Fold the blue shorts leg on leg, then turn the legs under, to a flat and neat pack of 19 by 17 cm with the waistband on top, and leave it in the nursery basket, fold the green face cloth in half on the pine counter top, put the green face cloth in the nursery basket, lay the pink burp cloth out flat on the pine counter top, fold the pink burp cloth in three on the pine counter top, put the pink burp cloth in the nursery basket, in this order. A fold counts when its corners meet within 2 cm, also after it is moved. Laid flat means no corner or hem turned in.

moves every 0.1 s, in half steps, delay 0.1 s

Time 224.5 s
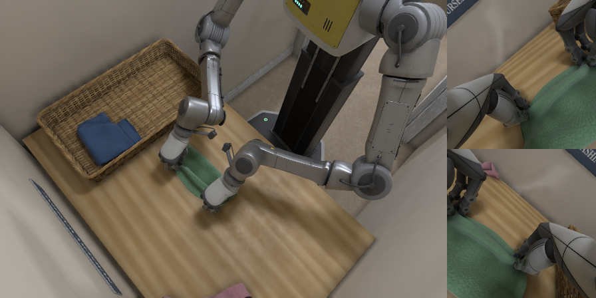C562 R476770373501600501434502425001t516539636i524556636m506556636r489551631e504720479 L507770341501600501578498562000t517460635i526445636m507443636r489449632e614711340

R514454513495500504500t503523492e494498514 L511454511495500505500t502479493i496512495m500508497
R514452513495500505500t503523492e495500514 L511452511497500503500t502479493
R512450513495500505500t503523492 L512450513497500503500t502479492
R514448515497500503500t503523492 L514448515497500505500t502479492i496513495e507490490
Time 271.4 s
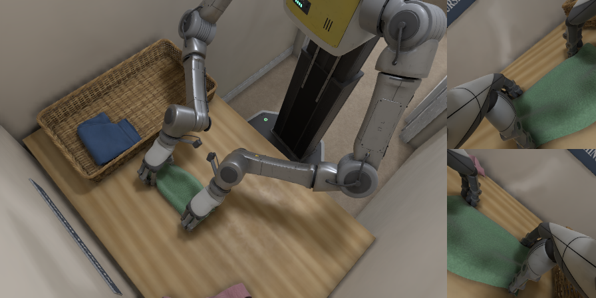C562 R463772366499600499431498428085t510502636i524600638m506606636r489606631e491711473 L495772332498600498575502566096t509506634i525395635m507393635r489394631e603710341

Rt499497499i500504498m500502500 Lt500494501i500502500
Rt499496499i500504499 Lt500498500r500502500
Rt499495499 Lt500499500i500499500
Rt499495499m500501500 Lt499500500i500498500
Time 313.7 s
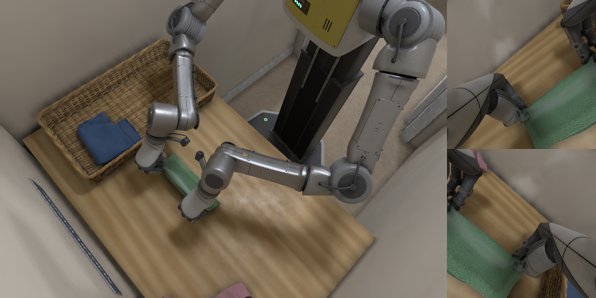C562 R461762366514598515434521428001t516537635i528552635m506556637r488552631e483701465 L493762332516598513575479562000t517460635i520444636m506445636r489448632e594702334

R489514491t504530488 L491514490t504471488
R489514491t504530488 L492514492t504471488
R490512493t504530488 L490512493t504471488
R492510494t504530488 L490510493t504471488
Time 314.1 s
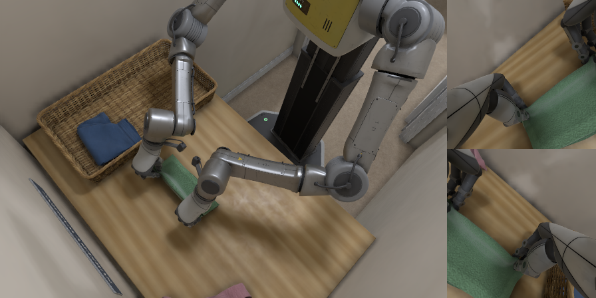C562 R458766363514598516434521428001t516537635i528552635m506556637r488552631e484701462 L491766329516598513575479562000t517460635i520444636m506445636r489448632e591702335

R492508494t504530488 L492510494t504471488e484494500
R493508496t504530488 L495508495t504471488
R495506497t504530488 L496504495t504471488
Rt504530488 Lt504471488
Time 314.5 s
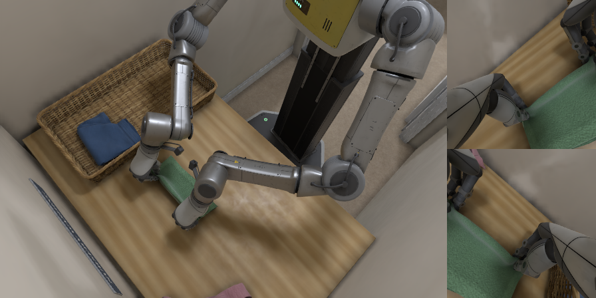C562 R456768362514598515434521428001t516537635i528552635m506556637r488552631e485700459 L489768328516598513575479562000t517460635i520444636m506445636r489448632e589701336

Rt504530488 Lt504471488
Rt504530488 Lt504471488
Rt504530488 Lt504471488
Rt503527490i494488495m500491495r500502500 Lt503474489i501517493m500506496r500498500
Rt501512495i497500499m500503498r500510501 Lt501489495i503505498m501495499r500491501
Rt499493499i498518501m500516500r500520501 Lt498509499i504487500m501481500r500480501
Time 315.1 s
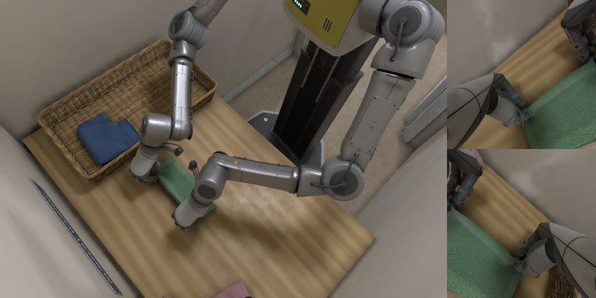C562 R456769361514598515434521428001t516537635i528552635m506557637r488552631e485700459 L489768328516598513575479562000t517460635i520444636m506445636r489448632e589701336

Rt498485499i498524500m500519499r500522500 Lt497517500i504478500m500477501r500477501
Rt497482500i498522499m500516499r500514499 Lt497520500i503478499m500482500r500486499
Rt498490500i498514498m500509499r500510499 Lt498511500i502488499m500492500r500491499
Ri499505500
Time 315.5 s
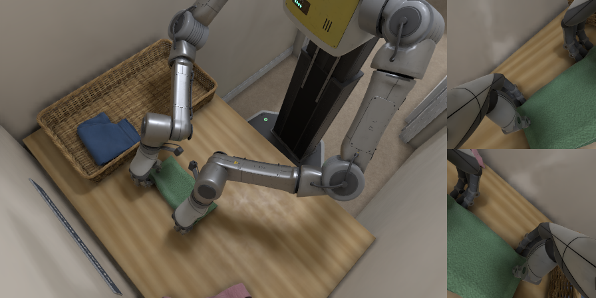C562 R456769361514598515434521428034t514525634i526575636m507575635r488575631e485700459 L489769327516598513575479562035t514475635i524424636m507423636r489425632e589701336

Ri500501500
Rt500501500 Lt500499500
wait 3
R501496502 L501498502
R499494498 L498494501
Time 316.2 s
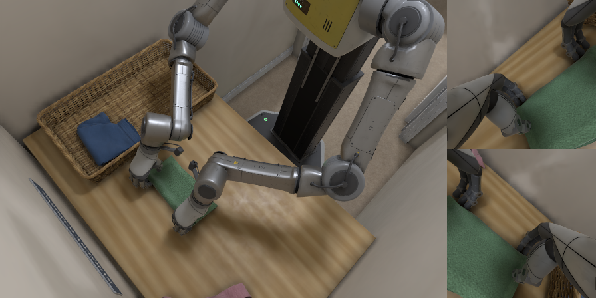C562 R456769361514598515434521428041t514522634i525580635m507579635r488580631e485700459 L489769327516598513575479562041t514478634i525420635m507420636r489421632e589701336

R497492497 L495492497
R495490495 L495490495
R493488496499500502500 L492488494499500502500
R494486493495498504500 L492486494497502505500
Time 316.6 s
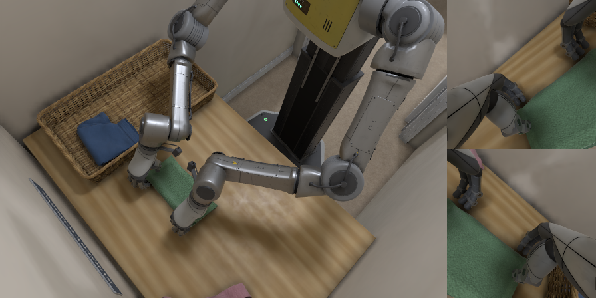C562 R455767360514598515434521428041t514522634i525580635m507579635r488580631e485699458 L488767326516598513575479562041t514478634i525420635m507420636r489421632e588701336

R496486495493498504500 L493484496495502505500
R497486497495498505500 L496484499495502505500
R500486500495498505500 L497486503495502505500
R504484499495496504500 L499486504495502505500
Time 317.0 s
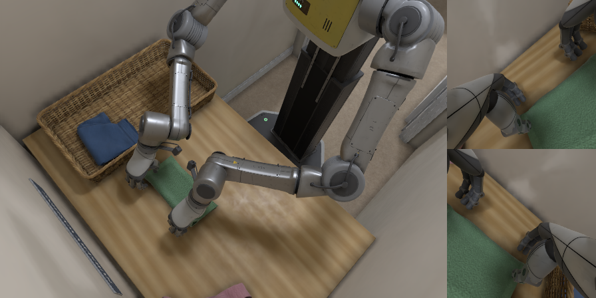C562 R454765359510599512435516426041t514522634i525580635m507579635r488580631e484699458 L486765325512599510577484562041t514478634i525420635m507420636r489421632e588700335

R506486500495496504500 L498486507495504505500
R508486500495498505500e495496504 L498486509495504505500
R510488499495498504500e495496504 L499486511497502505500
R510486497497496503500e498498501 L499486513497502505500
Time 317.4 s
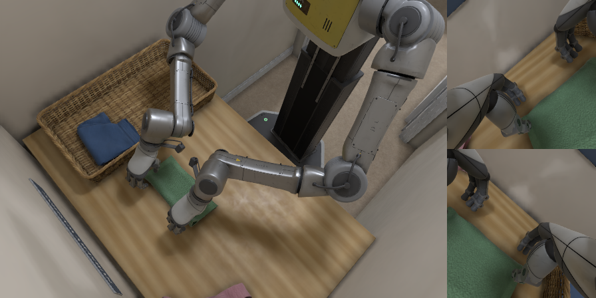C562 R455762358507599508436511424041t514522634i525580635m507579635r488580631e483699461 L485762326509599507579489560041t514478634i525420635m507420636r489421632e590700335

R510488499497496503500 L497488513497504503500
R512488499497498503500 L497490513497504503500
R512490499496498501500 L499490513
R510492499497498503500 L501492512499502502500
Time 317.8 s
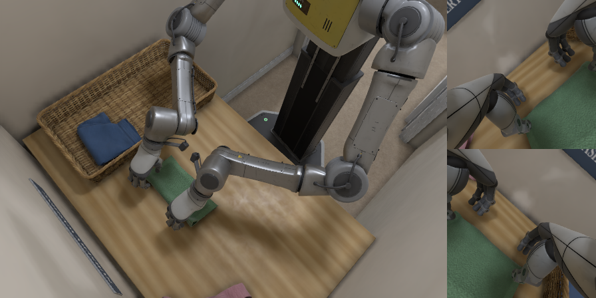C562 R457760357505600506437508422041t514522634i525580635m507579635r488580631e483700462 L484760328506600504581493559041t514478634i525420635m507420636r489421632e591701335

R509492502499498502500 L500492508
hold
hold
hold
Re510506493
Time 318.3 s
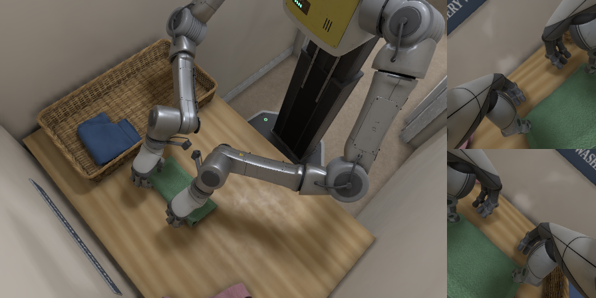C562 R458759357504600505438506422041t514522634i525580635m507579635r488580631e483700463 L484759329505600504581493558041t514478634i525420635m507420636r489421632e591701335

R502498499e534524488 L501498504
R502498501e553538483
Re563540479
Re566534476
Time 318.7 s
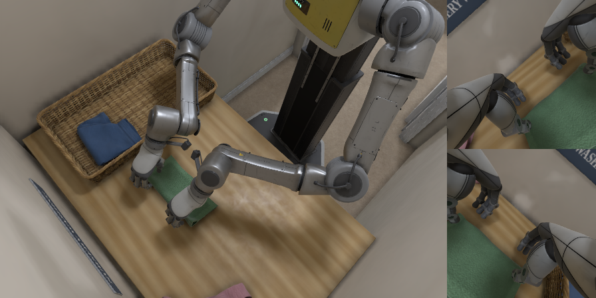C562 R458759357504600505438506422041t514522634i525580635m507579635r488580631e489705461 L484759330505600504581493558041t514478634i525420635m507420636r489421632e591701335

Re566528469
Re562522468
hold
Re513502488
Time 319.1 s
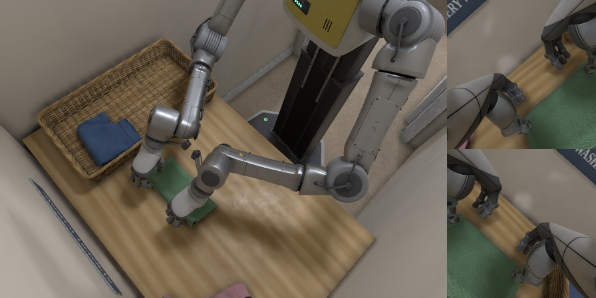C562 R458759357504600505438507422041t514522634i525580635m507579635r488580631e503712457 L484759329505600504581493558041t514478634i525420635m507420636r489421632e591701335

hold
hold
hold
hold
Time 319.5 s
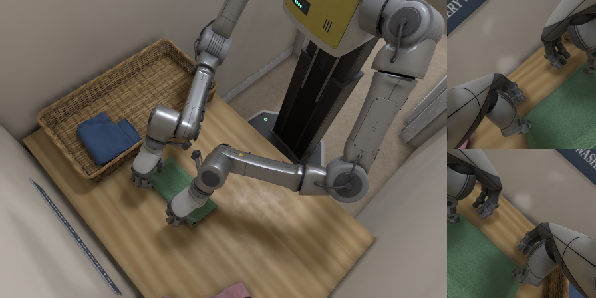C562 R458759357504600505438506422041t514522634i525580635m507579635r488580631e505713456 L484759329505600504581493558041t514478634i525420635m507420636r489421632e591701335

Re520500484
Re539504475
Re543504469
hold
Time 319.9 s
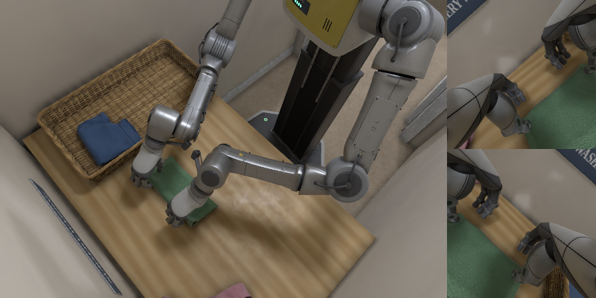C562 R458759357504600505438506422041t514522634i525579635m507579635r488580631e509713454 L484759329505600504581493558041t514478634i525420635m507420636r489421632e591701335

Re511498489
hold
hold
hold
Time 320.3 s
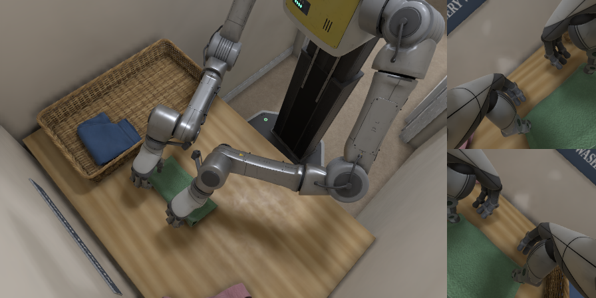C562 R458759357504600505438506422041t514522634i525580635m507579635r488580631e513714451 L484759329505600504581493558041t514478634i525420635m507420636r489421632e591701335

R501500502
R501504502 L499504502
R501510502e487494504 L499510502
R502514499e481494505 L497514503
R500518500e483494505 L497518505
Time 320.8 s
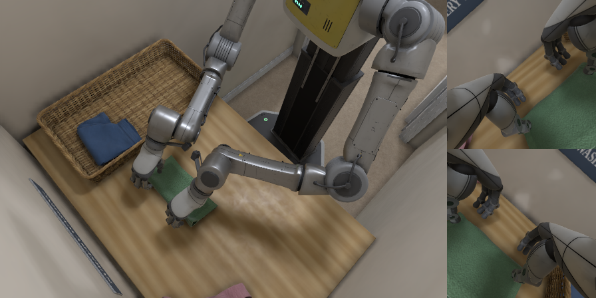C562 R458760356504600505438506422041t514522634i525580635m507579635r488580631e513714452 L484760329505600504581493558041t514478634i525420635m507420636r489421632e591701335

R500522500e486496502 L497522505
R501522502e487496504 L499522502
R501522502e487494504 L501522502
R501522502e486494502 L501522502
